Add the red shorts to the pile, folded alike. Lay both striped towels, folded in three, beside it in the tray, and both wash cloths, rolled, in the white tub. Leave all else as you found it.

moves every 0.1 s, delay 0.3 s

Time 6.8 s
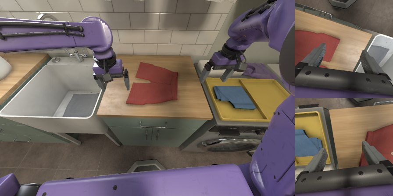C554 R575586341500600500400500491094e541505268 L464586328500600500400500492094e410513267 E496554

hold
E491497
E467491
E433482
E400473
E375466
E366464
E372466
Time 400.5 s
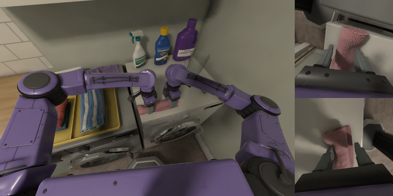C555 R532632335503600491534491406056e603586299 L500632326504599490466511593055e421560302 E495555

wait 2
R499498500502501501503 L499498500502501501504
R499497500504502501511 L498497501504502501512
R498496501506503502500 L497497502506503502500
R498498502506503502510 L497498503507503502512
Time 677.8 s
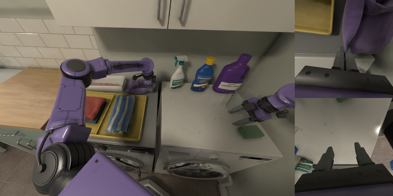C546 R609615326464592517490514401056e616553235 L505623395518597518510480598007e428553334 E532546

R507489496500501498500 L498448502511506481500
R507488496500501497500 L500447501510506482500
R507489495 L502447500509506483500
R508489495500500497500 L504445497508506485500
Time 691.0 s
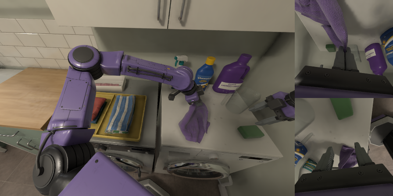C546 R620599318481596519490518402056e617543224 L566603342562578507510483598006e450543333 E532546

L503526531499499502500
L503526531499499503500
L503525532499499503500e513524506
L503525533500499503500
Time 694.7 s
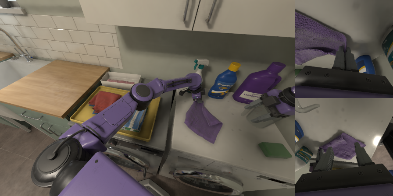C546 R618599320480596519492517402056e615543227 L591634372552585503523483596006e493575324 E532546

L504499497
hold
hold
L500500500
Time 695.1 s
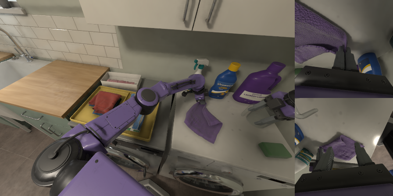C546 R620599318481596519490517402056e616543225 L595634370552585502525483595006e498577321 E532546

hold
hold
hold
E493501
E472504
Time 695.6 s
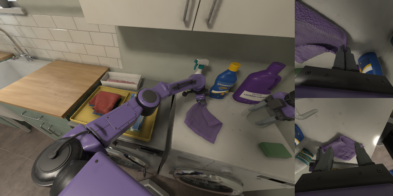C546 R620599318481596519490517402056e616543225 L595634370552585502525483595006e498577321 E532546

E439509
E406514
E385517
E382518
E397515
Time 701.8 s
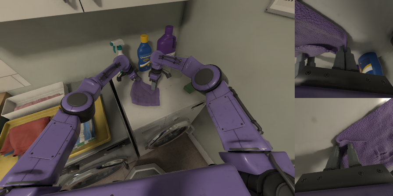C552 R510637380493598483458482411017e551560317 L483632400539585535458483589006e440575300 E492552

R498499496497500501494
R498500497498500501494
R499499498
R499500498
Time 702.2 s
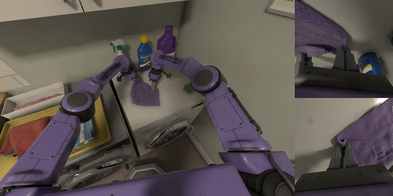C552 R510637379491598480459478411006e551561317 L483632400539585535458483589006e440575300 E492552

hold
R500500499500500500490
hold
hold
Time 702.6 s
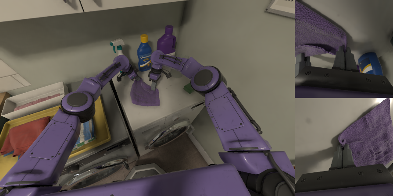C552 R509637378490597480459478412006e551561317 L483632400539585535458483589006e440575300 E492552

R501495499501498499500 L499495498
R502490498503496499500 L498489494499500500500
R503482496505492498500 L496481489498500501500
R505476493506490498500e516471495 L495475484497500501500
R506471491507488497500e518468493 L496472480497500501500
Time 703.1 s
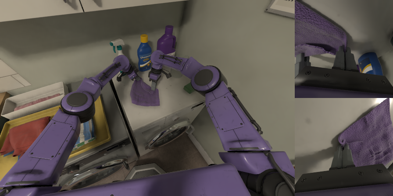C552 R510636378491598481461479411005e552559317 L482631400539586535458483589006e438573300 E492552

R506470490507488497500 L496471477497500501500
R507469488507488498500 L497471474497500501500
R507468486505488499500 L497470471497500500500
R508467483504488499500 L497469466497500500500
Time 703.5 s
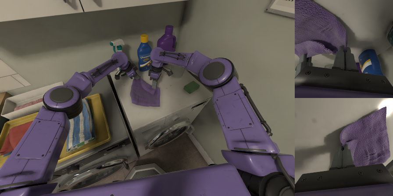C552 R511627376496599487471487405005e557549315 L481622394537587532458485589006e428564300 E492552

R508466481503488499500 L498468463496500500500
R509466479503488499500 L499467459e471470483
R509466478503488500500 L500467457496500500500e473471481
R509467477503488500500 L501468456e474473480
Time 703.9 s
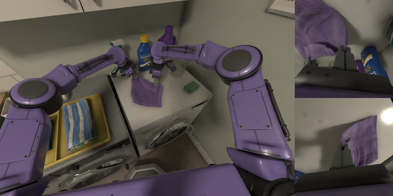C552 R514618371498600492483492402005e564538310 L480613385537588530458487590006e417553295 E492552

R509467477503488500500 L502468456497500500500e478474480
R509469478503488499500 L504470457497500500500
R508470479503488499500 L504471458496500500500
R508472480502488499500 L505473460
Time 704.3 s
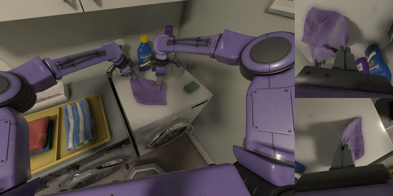C552 R517605363499600497498497400005e571530304 L480601370537589527457490590006e409544289 E492552

R507474481502488500500 L506474462497500500500
R507475482501489500500 L507475463497500500500
R507476483500489500500 L507476464497501499500
R507477483499489500500 L507477464497501499500e491487485
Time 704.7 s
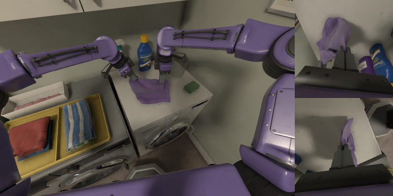C552 R519597357500600500509500400005e577524298 L482593358537590525457492590006e404536282 E492552

R506478484499488500500e515496490 L507478464497501499500e492489485
R505479484500488500500e514497490 L508479465497500500500e494488486
R505480484500488500500e513498490 L509479465497500500500
R506481484500489500500e511497490 L510480466497500500500
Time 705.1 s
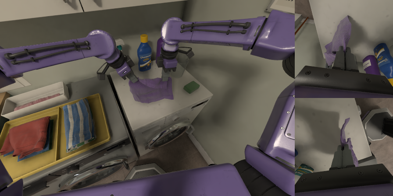C552 R521589352500600500522500402005e582521294 L484585346538590523457495590006e401531276 E492552

R506481485500489500500 L510481467497500499500
R504485488500490500500 L509485472
R503488491500492499500 L507488478498500500500
R502494495 L505493487
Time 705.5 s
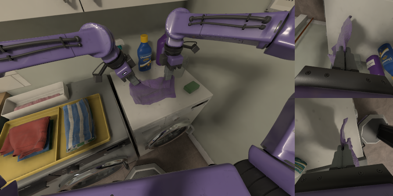C552 R523581346500600500536500407005e586520290 L487578333538590520457498590006e399527272 E492552

hold
R500499499 L501500498
R500499500500499500500
hold
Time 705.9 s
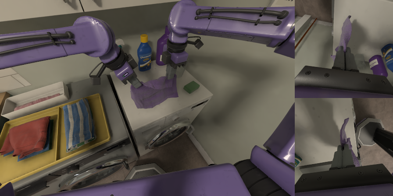C552 R524578344500600500542500409005e588520289 L489575327538591519457499590006e400524269 E492552

hold
hold
hold
hold
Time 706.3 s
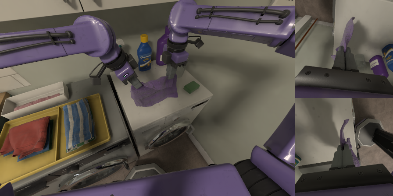C552 R524578344500600500543500409005e588520289 L489575327538591518457500590006e400524269 E492552

hold
hold
hold
hold
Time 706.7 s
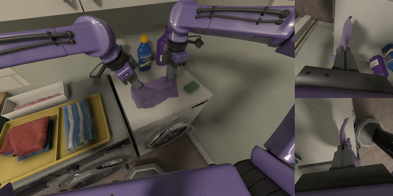C552 R524578344500600500543500409005e588520289 L489575327538591518457500590006e400524269 E492552

hold
hold
hold
hold
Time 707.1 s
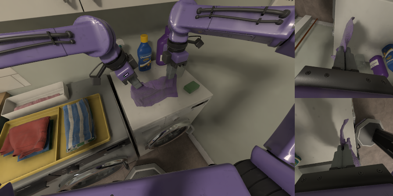C552 R524578344500600500542500409005e588520289 L489575327538591518457500590006e400524269 E492552

hold
hold
hold
hold
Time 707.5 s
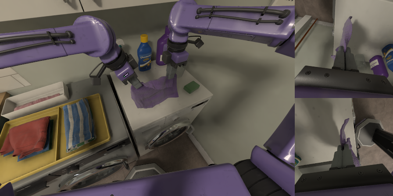C552 R524578344500600500542500409005e588520289 L489575327538591518457500590006e400524269 E492552

hold
hold
hold
hold
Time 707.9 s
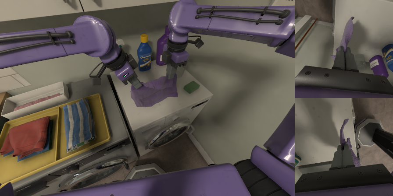C552 R524578344500600500542500409005e588520289 L489575327538591518457500590006e400524269 E492552

hold
hold
hold
hold
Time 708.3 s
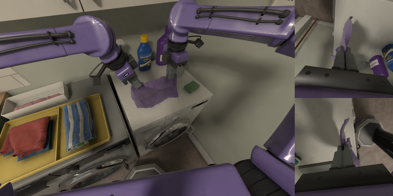C552 R524578344500600500542500409005e588520289 L489575327538591518457500590006e400524269 E492552

hold
hold
hold
hold
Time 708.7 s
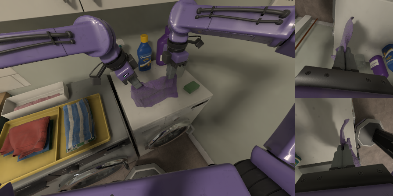C552 R524578344500600500542500409005e588520289 L489575327538591518457500590006e400524269 E492552

hold
hold
hold
hold
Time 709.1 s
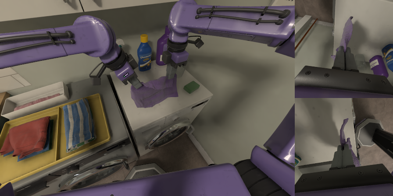C552 R524578344500600500542500409005e588520289 L489575327538591518457500590006e400524269 E492552

hold
hold
hold
hold
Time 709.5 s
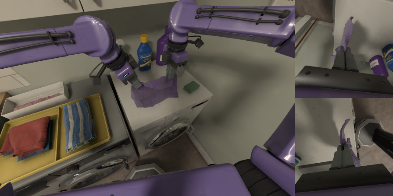C552 R524578344500600500542500409005e588520289 L489575327538591518457500590006e400524269 E492552

hold
R502501493 L501500493
R504501486 L503500486
R506503476 L506501476
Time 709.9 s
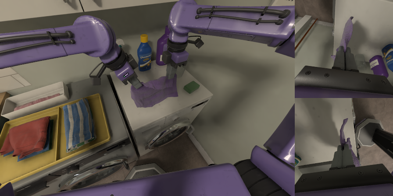C552 R524578344500600500542500409005e588520289 L489575327538591518457500590006e400524269 E492552

R508504470 L508501470
R509506467 L509502467
R509508468 L508504468e496496491
R508510470 L508506470
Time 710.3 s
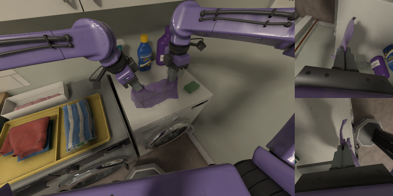C552 R526579336500600501542501409005e592519285 L491575320538591518457499590006e399523267 E492552

R507513471e519506490 L508507471
R507516472e518509492 L508509472
R506518473e519513496 L507511474
R505520478e517516500 L506513478
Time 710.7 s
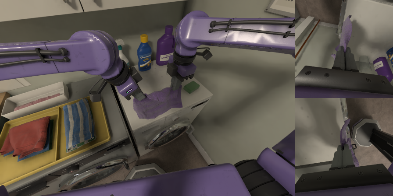C552 R529582327500600501543500409005e598520280 L494577311538591519457499590006e398521263 E492552

R503520483e514515503 L504513483
R501522489 L501515489
R498522494 L499516495
R497523498 L497517498
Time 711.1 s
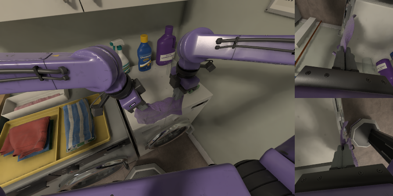C552 R530589320500600501543500409005e604524280 L496581303538591519457499590006e398520262 E492552

R496523500 L497518501
R496522501 L497519501
R496520502 L497518502
R496515504 L497515504
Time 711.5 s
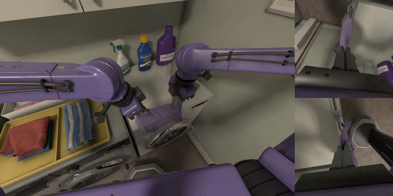C552 R530596318500600500542500409005e604526282 L496586302538591518457500590006e398520262 E492552

R496511507 L495512507
R494507512 L492509513
R491505518 L489506520
R488503524 L486505528e491514509
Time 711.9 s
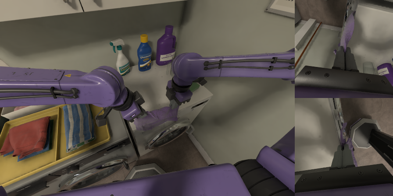C552 R528602319500600500543500410005e602527285 L494592303538591518457500590006e398521264 E492552

R486502529 L484505534
R484502532 L482505537
R484503533 L481505538
R485503531 L481506537
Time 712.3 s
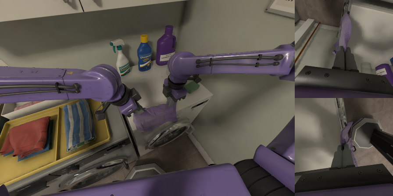C552 R525603327500600500543500410005e597527289 L490594312538591518457500590006e395525266 E492552

R486504529 L482507535
R487506527500501501500 L483510533
R487509526500502500500 L484513531e498515511
R488512525500503500500 L485516530e499517513
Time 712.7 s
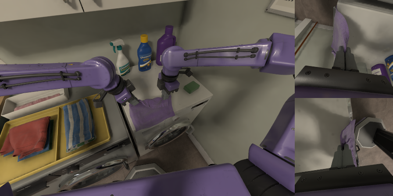C552 R520604336501600500543500410005e590527295 L484596323538591518457500590006e394530269 E492552

R488515524501503500500 L486519529
R489517523 L486521529500500501500
R489518522501502500500 L486523529
R489519523500503500500 L486524528
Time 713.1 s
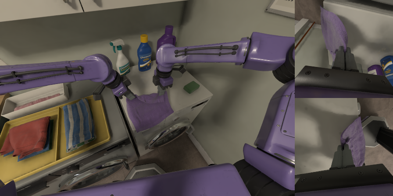C552 R516608345501600499540499408005e583529300 L479600334538591518457500590006e393535273 E492552

R489520523 L486525528
R488520523500503501500 L486525528
R488519523501503500500 L486524528499500501500
R488518523501504500500 L486522527
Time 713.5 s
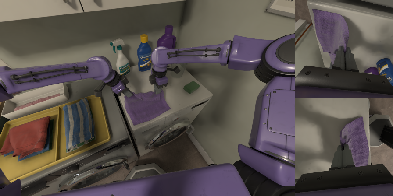C552 R512615353501600499537499407005e576533305 L474609344537591518458500591006e394540277 E492552

R488518524501504500500 L486522527e505519513
R487518524 L486522527500500501500e506519513
R487518524501503500500 L486522527500500502500e507519513
R487518524500504500500 L486522527
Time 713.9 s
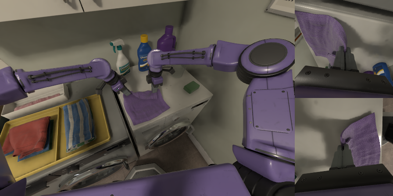C552 R508621361500600500533499406005e569538310 L469617353536592516458501591006e396545282 E492552

R488517523500504501500 L487521526
R489516522500504501500 L488520524500500501500
R489515520501504500500 L489518522500499502500
R490513519501503500500 L490516520499500502500
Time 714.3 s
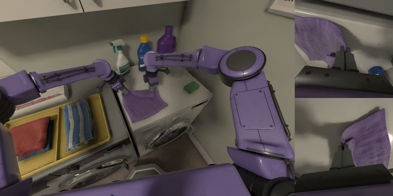C552 R503628369500600499529499404005e561545313 L465625362535592516458500591006e399552286 E492552

R492512517501503500500 L491514519499500502500
R493510516501503500500 L492512517499500502500
R493509515 L493511516
R495507512500502500500 L494508512500499502500
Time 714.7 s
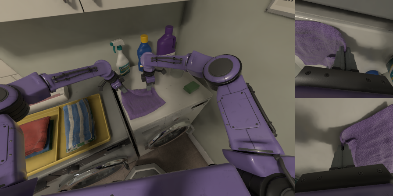C552 R501632375500600500526500404005e554552315 L462630368533593515458501591006e403557290 E492552

R496505509500502500500 L495506509
L497504505500500501500
L499502502500500501500
L500500501
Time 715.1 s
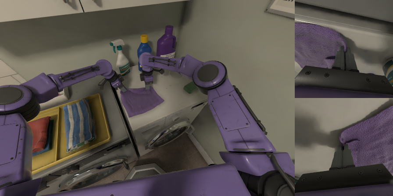C552 R499634379500600500524499403005e549557316 L460633373532594515457500590006e406559292 E492552

hold
hold
hold
R500499501500501500510 L499500500500500500507
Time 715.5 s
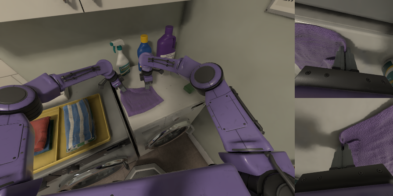C552 R498635380500600500523500403005e548557316 L459633374531594515457500590006e406560293 E492552

R499498501500500500523 L499499501500500500522
R499494502 L499495501499500501500
R499489502500498500507 L499490500499500502506
R500480502500497500500e503496499 L498482499498500504500
R502474501500495500506 L498476495497500506506
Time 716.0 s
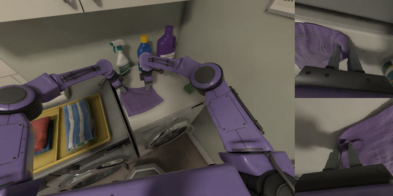C552 R498634380500600500523500403028e548558316 L459633374531594515457500590028e407560293 E492552

R508473495500493500500 L502473484496501508500
R515476487500491500505 L507474472496501509505e498475492
R522480477500489500500 L513479457495501510500
R526484470500489500504 L517482448495501510504
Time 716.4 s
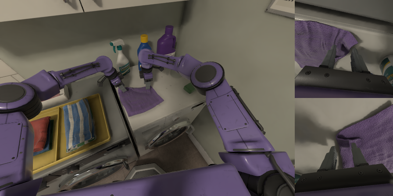C552 R499627380500600500528500404041e550555316 L459626372525596512457500590041e408555292 E492552

R526490468500489500500 L519489446495501510500
R525496469500489500500 L519495448496502509500
R522503472500489500500 L518504453496502508500e504482494
R521509475499490500505 L517510457496502507505e506488497
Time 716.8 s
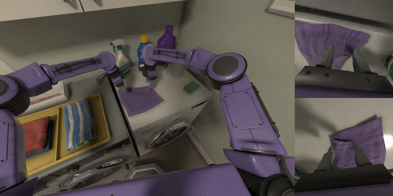C552 R505621373500600500538500408050e563545313 L463620360516598508458500591050e407544288 E492552

R519515476499490500500 L516518459496502507500e508492500
R518518478499491500500 L515522462497502507500e511494502
R515519481500492500500 L513523468497502506500
R512518485500494500500 L511521475
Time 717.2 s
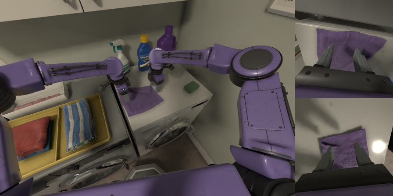C552 R513622364500600501549500413055e574542311 L469621344507600503460500592055e409539287 E492552

R507513491500496500500 L506514484498501502500
R503507495 L503508492
hold
hold
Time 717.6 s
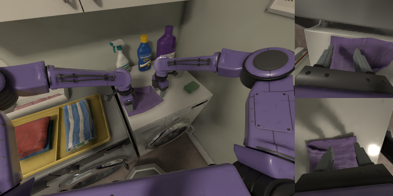C552 R518629358500600500557500418055e579543310 L473629333500600500462500592055e412538288 E492552

hold
R500503500 L500502500
R499506500 L499506500500499500500
R499511499 L499511499
R498514498 L499514499500498500500
